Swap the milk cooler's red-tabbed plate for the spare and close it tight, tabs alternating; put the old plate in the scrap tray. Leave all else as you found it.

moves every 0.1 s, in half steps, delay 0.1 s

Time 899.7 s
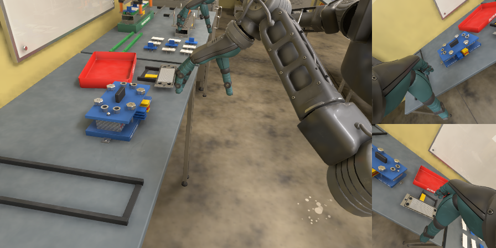C534 R514574525499600500401499516096t515488623i521606624m504606625r487607622e602574565 L518576402501600500599499484096t515512623i521394624m504394625r488393622e575570324

hold
B501500503
B504500512
B509500525
B513500537
B517499548
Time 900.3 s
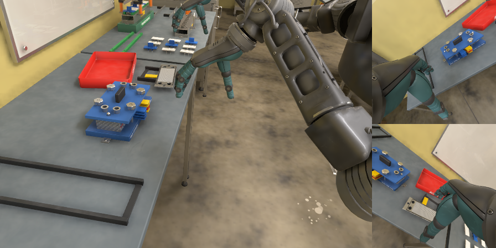C534 R508574519499600500401499511096t515488623i521606624m504606625r487607622e596574564 L518576396501600500599499489096t515512623i521394624m504394625r488393622e578570322

B521498558
B524498566
B526496572
B527494576
B528493578
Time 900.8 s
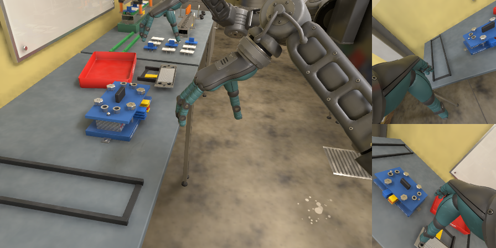C534 R482574486499600500401499488096t515488623i521606624m504606625r487607622e559574551 L520576369500600500599500512096t515512623i521394624m504394625r488393622e594570311

B528491578
B526490576
B524489572
B521489567
B518489559
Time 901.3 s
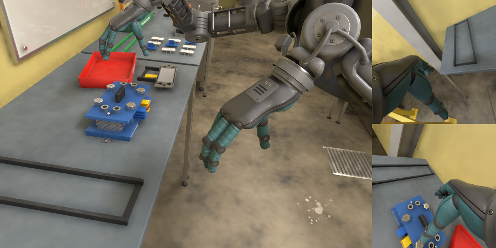C534 R461574444499600500408500461096t515488623i521606624m504606625r487607622e517574527 L530576343500600500592500539096t515512623i521394624m504394625r487393622e618570307

B515490549
B511492538
B507495527
B504497515
hold
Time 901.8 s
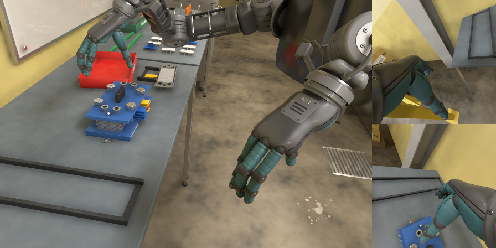C534 R455574422499600500415499448096t515488623i521606624m504606625r487607622e496574510 L539576331500600500585500552096t515512623i521394624m504394625r488393622e633570310

hold
hold
hold
hold
hold
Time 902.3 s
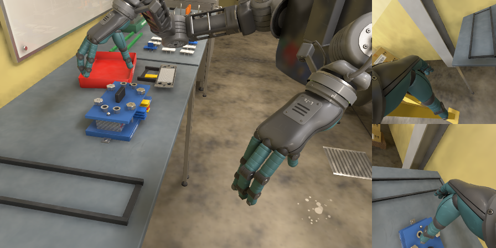C534 R455574421499600500415499447096t515488623i521606624m504606625r487607622e495574509 L539576331501600500585499552096t515512623i521394624m504394625r487393622e633570310

hold
E492500
E469499
E435498
E403497
E382496
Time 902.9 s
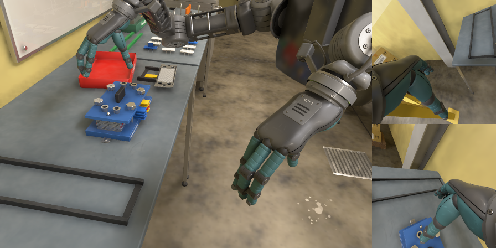C534 R455574421499600500415499447096t515488623i521606624m504606625r487607622e495574509 L539576331501600500585499553096t515512623i521394624m504394625r488393622e633570310

E378496
E392496
E423497
hold
hold
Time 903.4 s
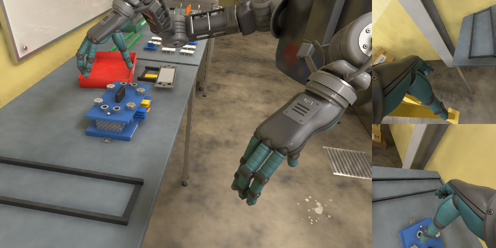C534 R455574421499600500415499447096t515488623i521606624m504606625r487607622e495574509 L539576331501600500585499553096t515512623i521394624m504394625r488393622e633570310

hold
hold
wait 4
Ri501500500r500492501
Ri502500500m501500500r500462496
Rm502500500r502437471
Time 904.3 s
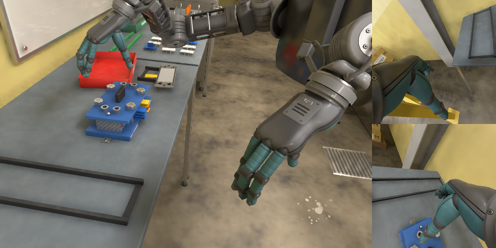C534 R455574421499600500415499447096t515488623i521606624m504606625r487605622e495574509 L539576331501600500585499553096t515512623i521394624m504394625r488393622e633570310

Ri502500500m502500500r502446450
Rr503472453
Rr501495472
hold
Rr500500495
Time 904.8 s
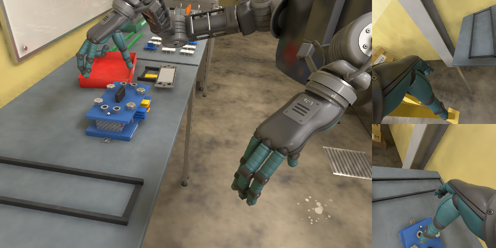C534 R455574421499600500415499447096t515488623i524605624m506606625r490540571e495574509 L539576331501600500585499553096t515512623i521394624m504394625r488393622e633570310

R505508509500512500500t500511501i500485501m500488500r500500498
R515522526500534500500t500512501
R523534540500556500500t500513501i500487500m500488500
R525538543502572500500t500512500i500490500m500488500
R523534540502574500500t500513500i500488500m500488500e498494502
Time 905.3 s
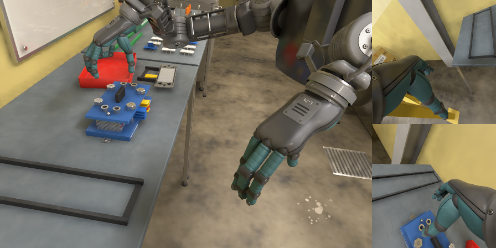C534 R458578426499600500405499468078t515500624i524590625m506595625r490540566e496576512 L539576331501600500585499552096t515512623i521394624m504394625r488393622e633570310

R520526532502568500500t500512500i500488500m500488500e489462509
R515522528502562500500t500511500i500489500m500488500e482422520
R515524528500558498500t500510500i500495500m500490500e483394524
R514524531500560498500t500502500i500496500m500495500e486388516
R512526531500562498500t500502500m500497500e490396503 Le498502500
